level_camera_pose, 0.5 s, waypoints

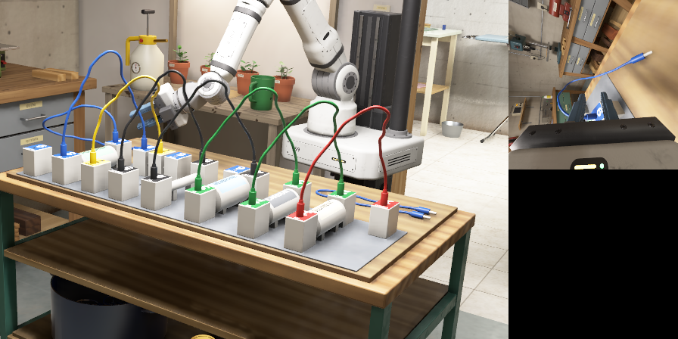R -282 434 1919, -88 45 16, 48 84 26, 28. Base. Camera 1424, 2 28 96, 100 -6 0
R430609730412545516548584526028 B500500500

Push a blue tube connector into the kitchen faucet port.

R429609735420550534542586471028
